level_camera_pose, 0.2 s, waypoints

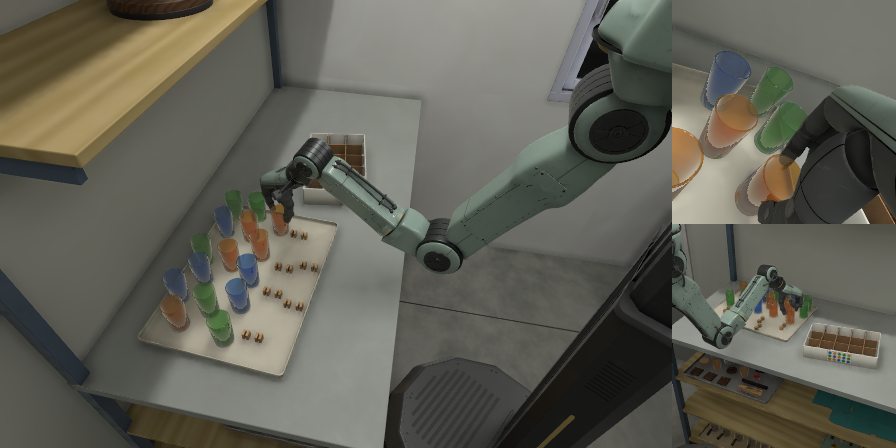R -146 738 816, -1 100 1, -69 -2 73, 27, tips 19 24 149, 20 86 150, 8 52 89, -13 48 79. Base. Camera 817, 1 69 72, 100 -1 0
R464685454499600501431498573027t500500500i500500500m500500500r500500500 B500500500

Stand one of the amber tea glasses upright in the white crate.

R464685454499600501431498573010t501512498i501488497m500500496r500500496
